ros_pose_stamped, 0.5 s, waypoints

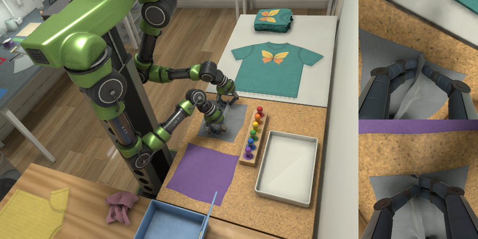R 301 68 15, -1 0 -100, -100 2 1, 0, tips 0 -5 142, 12 10 145, -12 8 144. L 300 260 14, 0 -1 -100, 95 32 -1, 9, tips 0 15 142, 12 -10 143, -12 -12 143. Camera 664 -714 1096, -39 56 -73, 91 37 -20
right_pose: {position: {x: 0.3012, y: 0.0678, z: 0.0154}, orientation: {x: 0.700, y: -0.714, z: -0.007, w: 0.004}}
right_gripper: {position: 0.0000}
right_thumb: {thumb_x: 0.0000, thumb_y: -0.0053, thumb_z: 0.1415}
right_index: {index_x: 0.0115, index_y: 0.0105, index_z: 0.1446}
right_middle: {middle_x: -0.0115, middle_y: 0.0085, middle_z: 0.1440}
left_pose: {position: {x: 0.3001, y: 0.2603, z: 0.0141}, orientation: {x: -0.582, y: -0.813, z: 0.004, w: 0.000}}
left_gripper: {position: 0.0092}
left_thumb: {thumb_x: 0.0000, thumb_y: 0.0153, thumb_z: 0.1416}
left_index: {index_x: 0.0115, index_y: -0.0104, index_z: 0.1430}
left_middle: {middle_x: -0.0115, middle_y: -0.0116, middle_z: 0.1434}

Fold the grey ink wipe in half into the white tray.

right_pose: {position: {x: 0.3013, y: 0.0667, z: 0.0133}, orientation: {x: 0.700, y: -0.714, z: -0.005, w: 0.004}}
right_gripper: {position: 0.0006}
right_thumb: {thumb_x: 0.0000, thumb_y: -0.0002, thumb_z: 0.1400}
right_index: {index_x: 0.0115, index_y: 0.0044, index_z: 0.1427}
right_middle: {middle_x: -0.0115, middle_y: 0.0022, middle_z: 0.1425}
left_pose: {position: {x: 0.2996, y: 0.2605, z: 0.0129}, orientation: {x: -0.578, y: -0.816, z: 0.005, w: 0.000}}
left_gripper: {position: 0.0000}
left_thumb: {thumb_x: 0.0000, thumb_y: 0.0082, thumb_z: 0.1406}
left_index: {index_x: 0.0115, index_y: -0.0036, index_z: 0.1423}
left_middle: {middle_x: -0.0115, middle_y: -0.0048, middle_z: 0.1426}
